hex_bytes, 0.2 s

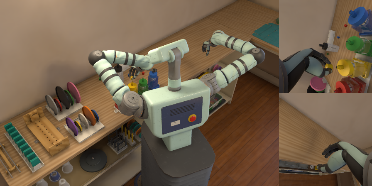R 453 1159 1661, 0 100 0, -23 -1 97, 30, tips 13 18 104, 20 61 105, 6 61 105. L -45 1159 1396, -36 92 -15, 38 0 -92, 10, tips 13 -28 104, 21 -49 105, 6 -51 105. Base. Camera 1361, 0 68 73, 100 0 0

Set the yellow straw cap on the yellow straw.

800800800800800800A01800800800800800800800800800818813817800800800FFF800800800800800800800800800800800800
